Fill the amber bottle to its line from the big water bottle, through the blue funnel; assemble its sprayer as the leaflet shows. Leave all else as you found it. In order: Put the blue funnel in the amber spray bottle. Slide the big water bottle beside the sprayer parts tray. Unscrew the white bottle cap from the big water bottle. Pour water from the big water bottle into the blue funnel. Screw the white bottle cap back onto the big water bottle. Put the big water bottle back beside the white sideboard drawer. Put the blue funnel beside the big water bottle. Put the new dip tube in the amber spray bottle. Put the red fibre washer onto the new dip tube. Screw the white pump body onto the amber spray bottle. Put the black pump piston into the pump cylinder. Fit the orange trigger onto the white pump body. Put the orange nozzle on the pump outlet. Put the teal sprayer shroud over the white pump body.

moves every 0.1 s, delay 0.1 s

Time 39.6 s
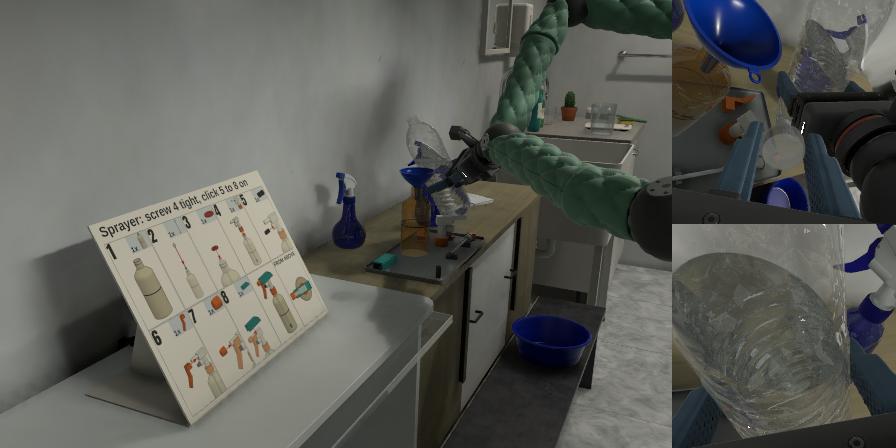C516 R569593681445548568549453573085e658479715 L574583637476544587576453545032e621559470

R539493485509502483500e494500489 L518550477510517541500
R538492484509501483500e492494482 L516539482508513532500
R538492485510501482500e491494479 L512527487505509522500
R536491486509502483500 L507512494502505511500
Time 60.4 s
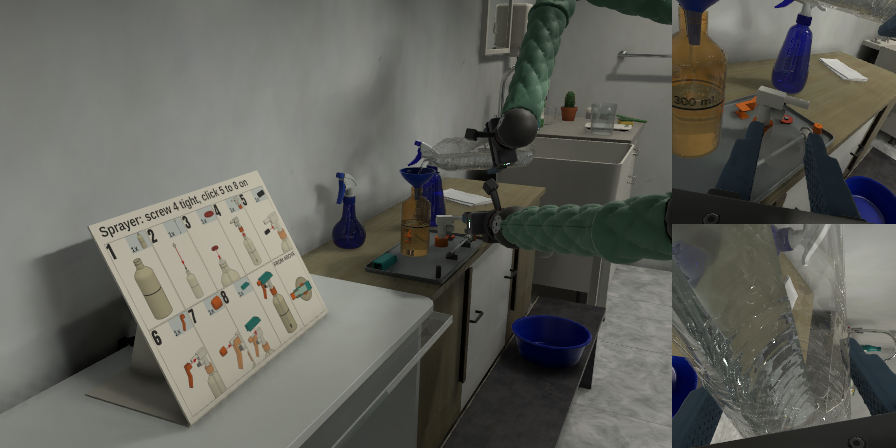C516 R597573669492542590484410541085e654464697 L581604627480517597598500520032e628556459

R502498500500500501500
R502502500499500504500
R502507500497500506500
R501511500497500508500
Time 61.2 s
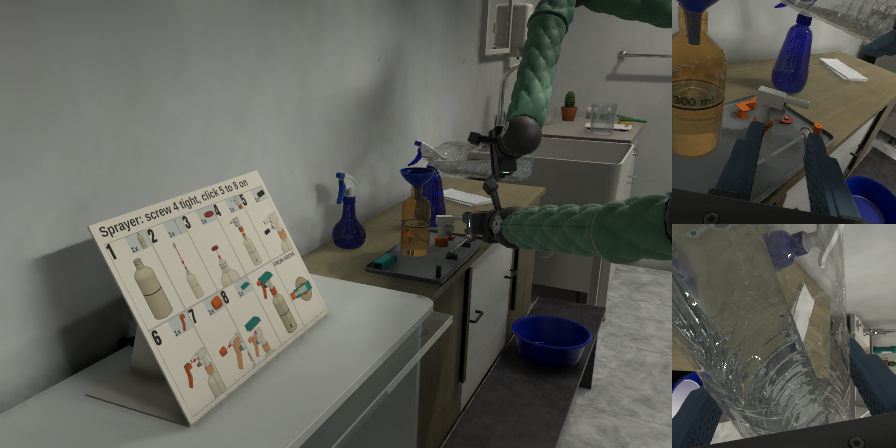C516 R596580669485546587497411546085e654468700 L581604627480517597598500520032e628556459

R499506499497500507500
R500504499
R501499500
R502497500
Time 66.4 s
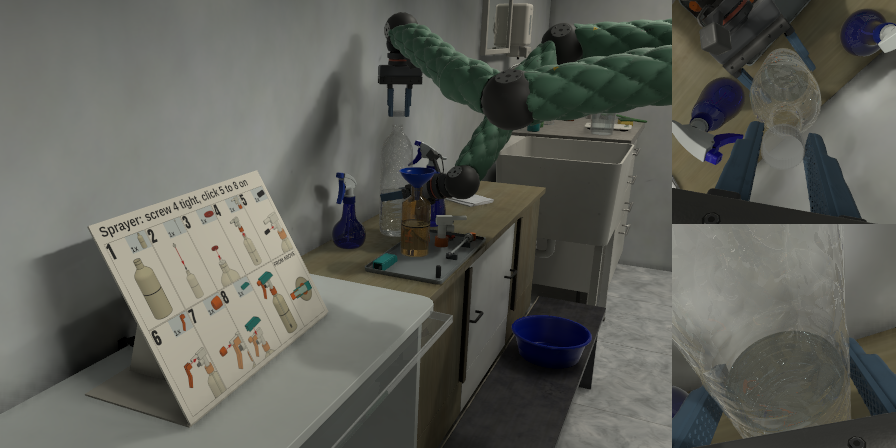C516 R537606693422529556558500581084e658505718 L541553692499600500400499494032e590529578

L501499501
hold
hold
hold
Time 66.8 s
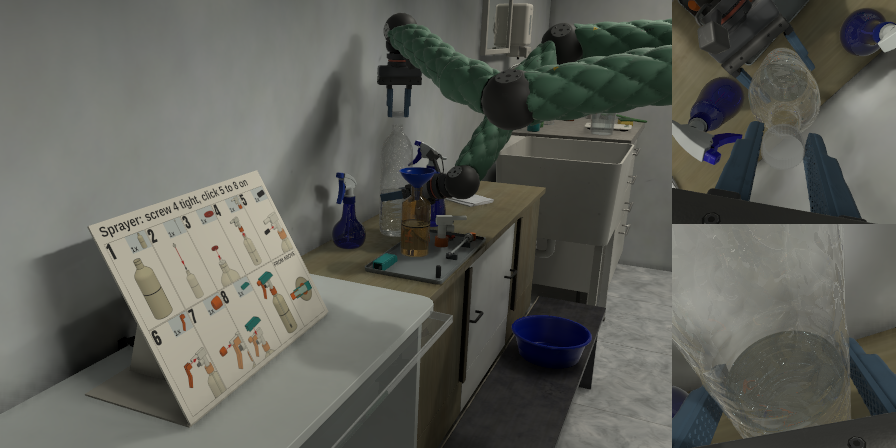C516 R537606693422529556558500581084e658505718 L541553692499600500400499494032e590529579

L501503498500500493500
L499507496501500486500
L499511497501500483500
L500510498501500485500
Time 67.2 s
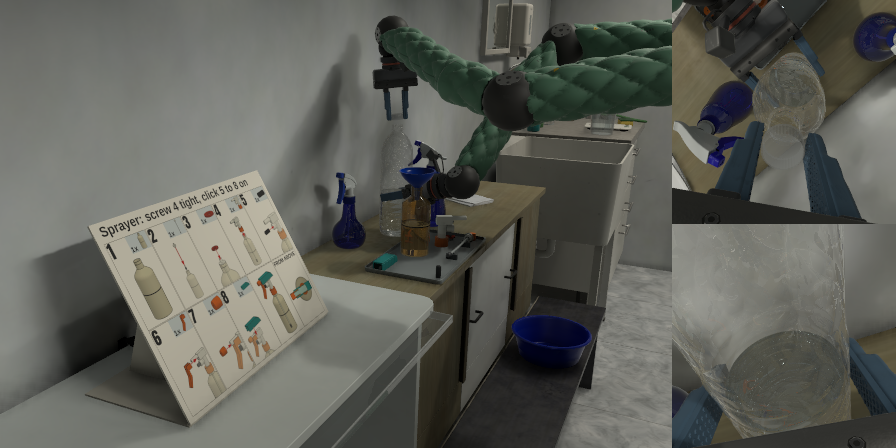C516 R537606693422529556558500581084e658505718 L540556691515599501401515494032e591530581

L503506500
L505501500500500497500
L507497501500500500500
L507498501e501493508
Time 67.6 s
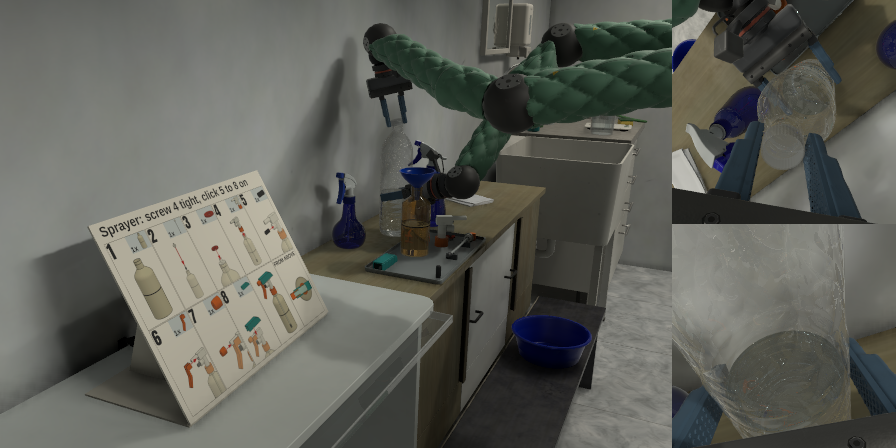C516 R537606693422529556558500581084e658505718 L540558690522597501403522494032e592531583

L505499501500500504500e499491504
L503500500500500508500e498493501
L502502501499500511500
L501503500499500513500
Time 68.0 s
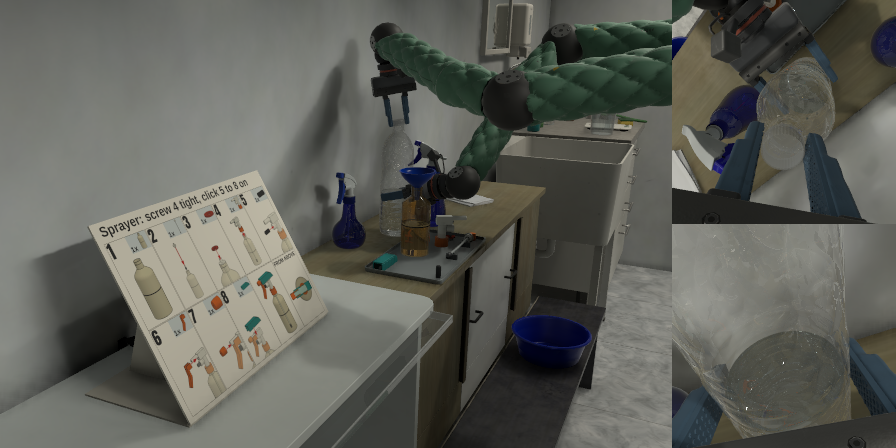C516 R538606693422528556558501581084e658505718 L541558690515599501401515494032e591529580

L500503501499500511500
L500503500500500508500
L500502500500500504500
hold
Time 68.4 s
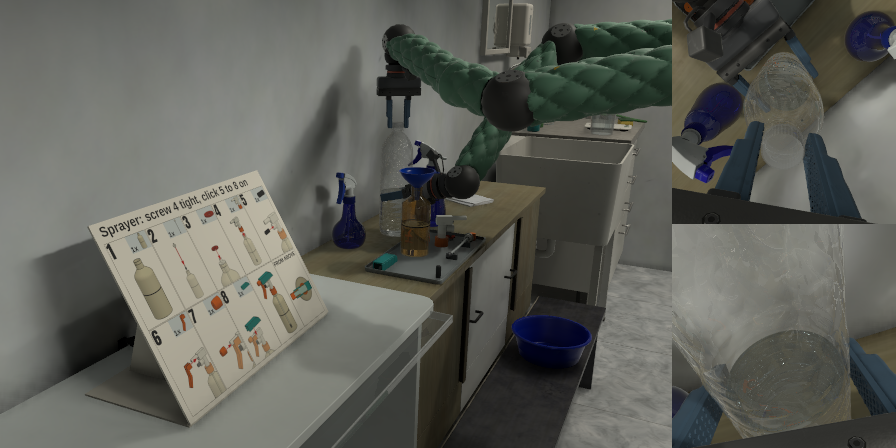C516 R537606693422529556558500581084e658505718 L541560690500600500400500494032e590529575

hold
hold
L501500502500522500500
L501500502500544500500
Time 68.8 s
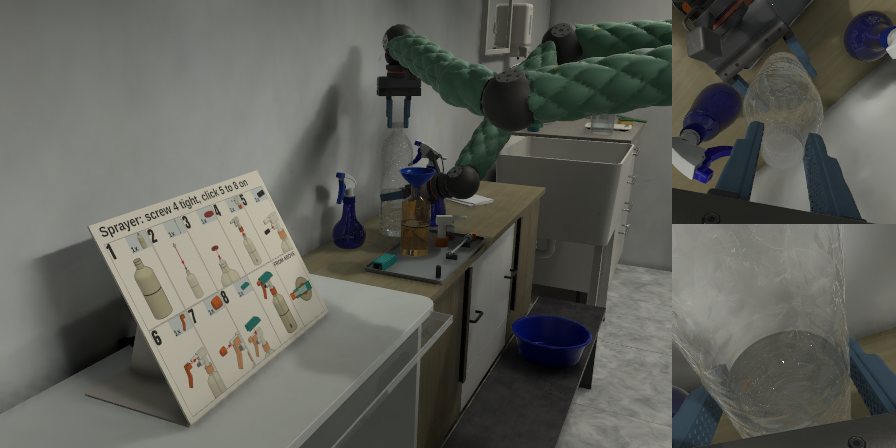C516 R537606693422529556558500581084e658505718 L540560690500600499400500504032e590528576

L501501502500556500500
L501501501501556500500
L501501502501558500500
L501501502500558500500
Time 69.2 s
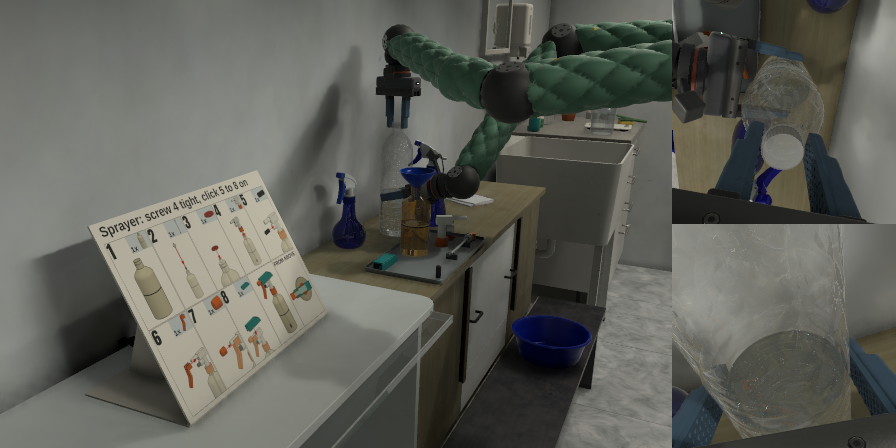C516 R537606693422529556558500581084e658505718 L540560691500600500432500573032e589524575

L502500502500557500500
L502501502500557499500
L502501502500557499500
L502501502500557500500
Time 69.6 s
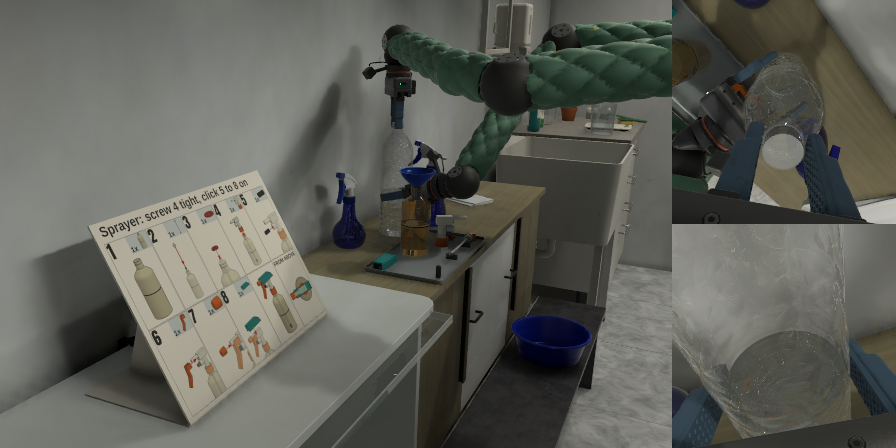C516 R537606693422529556558500581084e658505718 L540560691500600499505501600032e588521575

L502501501500557500500
L503501501500558499500
L503500501500557499500
L503500501500557500500
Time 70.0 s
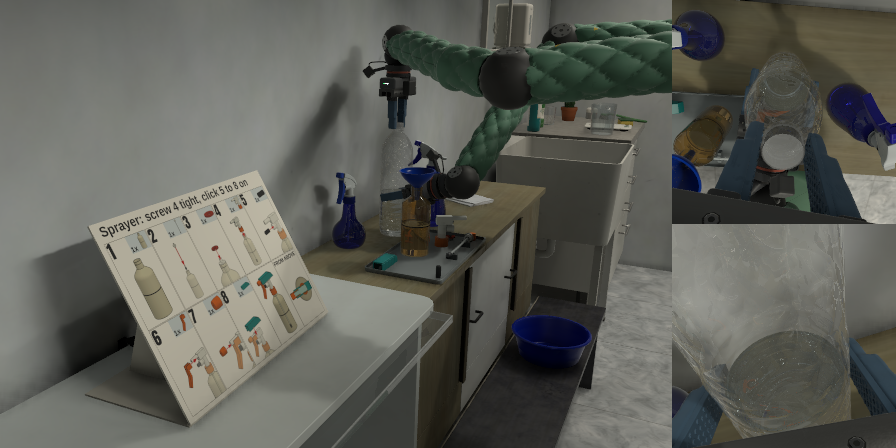C516 R537606693422529556558500581084e658505718 L540560692500600500575500566032e588518574

L503500500500558500500
L503500500499557499500
L503500500499556499500
L503500501500557500500
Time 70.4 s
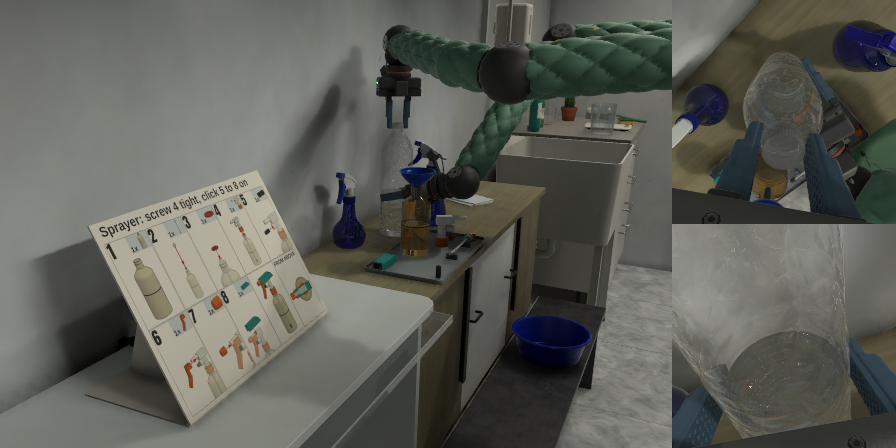C516 R537606693422529556558500581084e658505718 L541560692500600500600500491032e587515574

L503500500500556500500e503504510
L502500500499557500500
L502500500499556500500
L502500499500557500500
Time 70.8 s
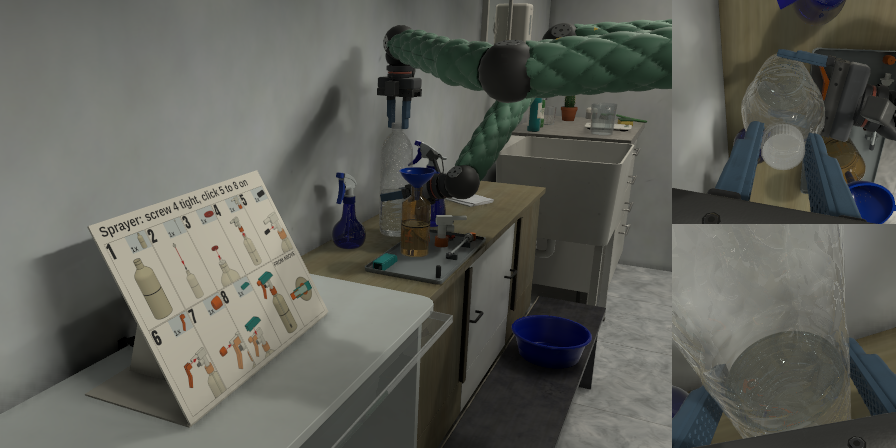C516 R537606693422529556558500581084e658505718 L541560692500600500564500423032e587514573

L502500499500557500500
L501500499500557500500
L501500499500557500500
L501500499500557501500
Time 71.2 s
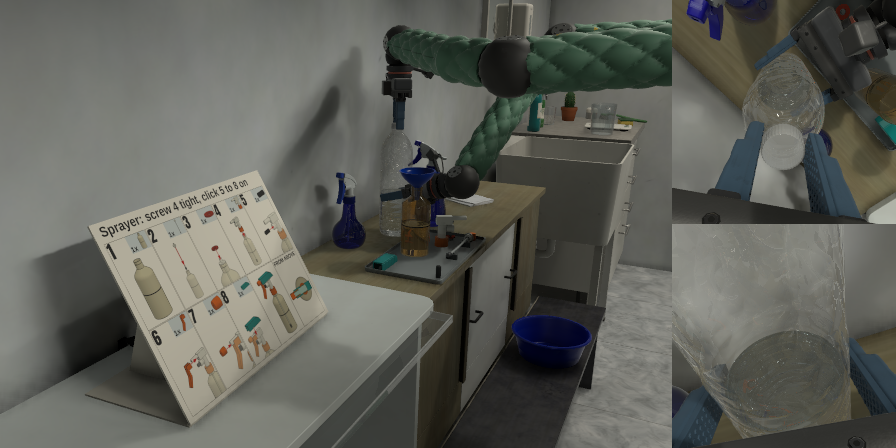C516 R537606693422529556558500581084e658505718 L541560691501600500499500400032e587513572

L502501499500556501500
L502500500500554501500
L502500500500534500500
L502500501500514500510
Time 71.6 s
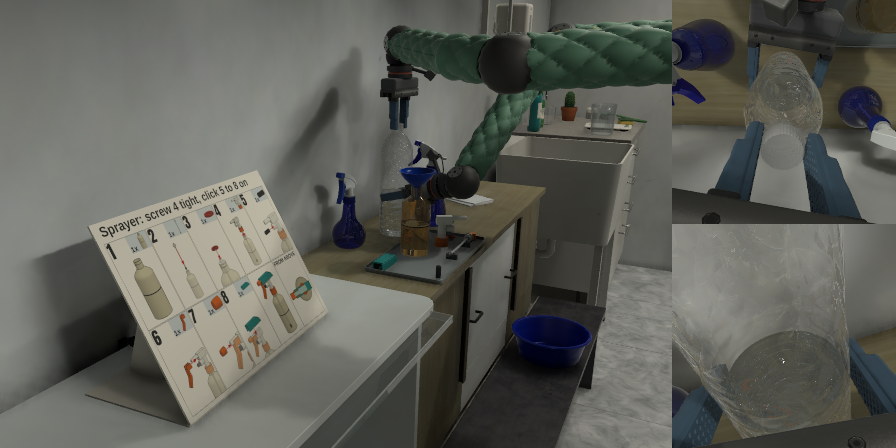C516 R537606693422529556558500581084e658505718 L541560690500600500429500429032e586511572

hold
L502500501
hold
L502498500500497500500
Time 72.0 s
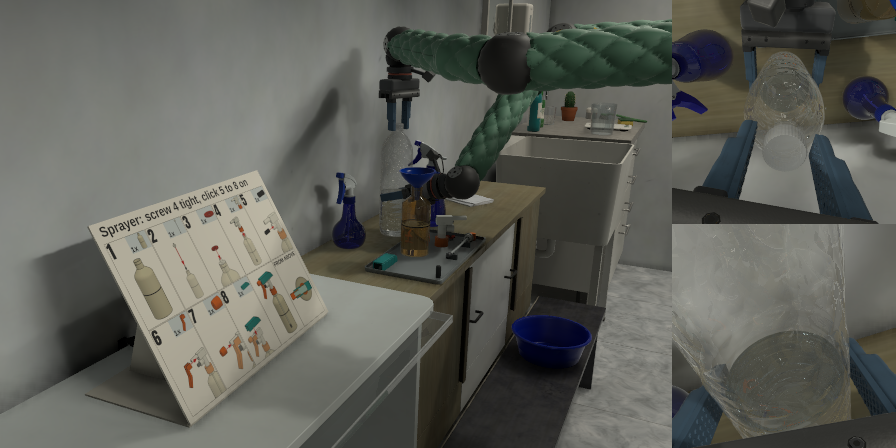C516 R537606693422529556558500581084e658505718 L541561691500600500428500431042e586511571

L502497500500479500500
L501498501500460500500
L501498502500450501500
L501498502500447501500
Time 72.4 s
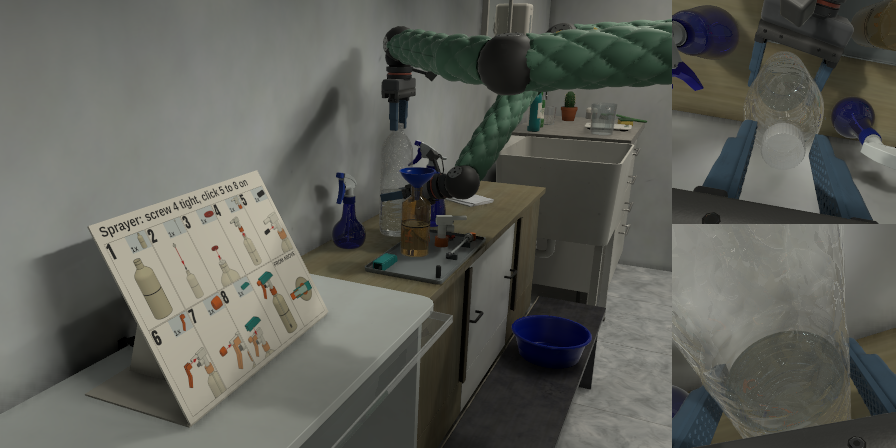C516 R537606693422529556558500581084e658505718 L541561691500600500457500410042e586511572

L501498501500446500500
L501499501500450500500
L502499501500468500500
L502498501500487500460
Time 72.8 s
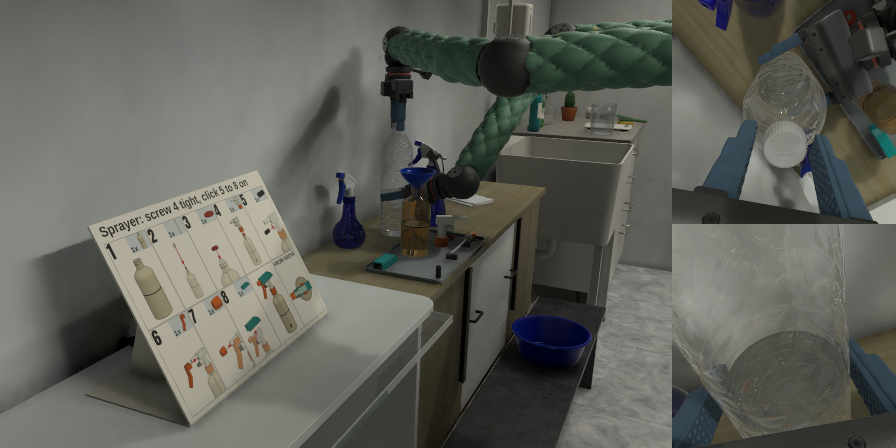C516 R537606693422529556558500581084e658505718 L541561691500600500530500405042e587513573

L501498500500498500460
L502498500500500501460
hold
L502499500500503500500
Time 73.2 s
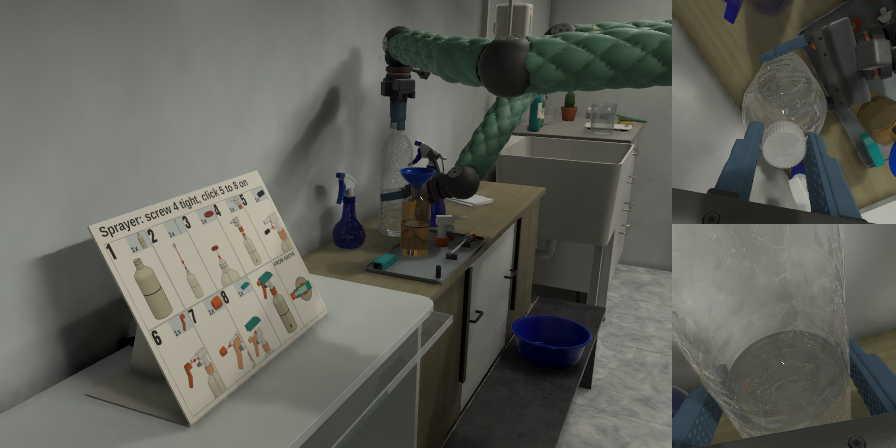C516 R537606693422528556558500581084e658505718 L541561691500600500532500405033e587512572

L501499501500516500500
L501499501500531500500
L502499501500539500500
L502499500500540500500
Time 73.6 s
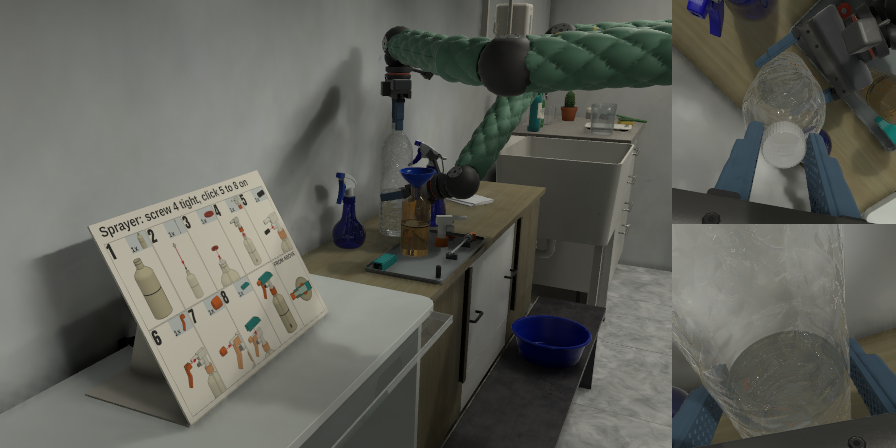C516 R537606693422529556558500581084e658505718 L540561691500600499504499400033e587512573

L502499500500539500500
L501499500500540500500
L502499501500541500500
L502498501500539500500
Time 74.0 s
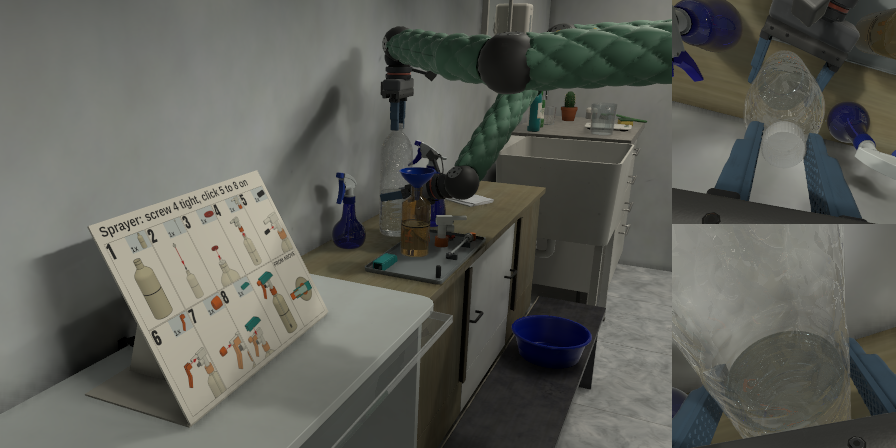C516 R537606693423528557559500580084e658505717 L540561691500600500446500416033e587511572

L502498501500527500500
hold
L502498500
hold
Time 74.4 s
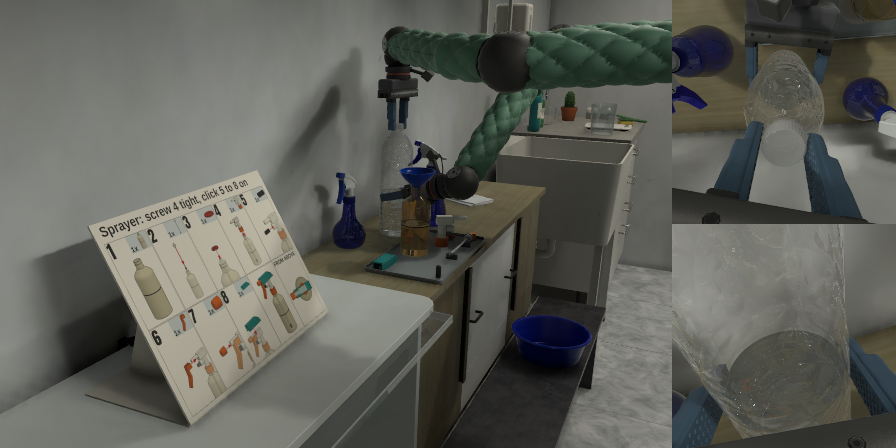C516 R537606694424529558561500580084e658506717 L540561691500600500430500429033e587510572

hold
hold
hold
L503497499
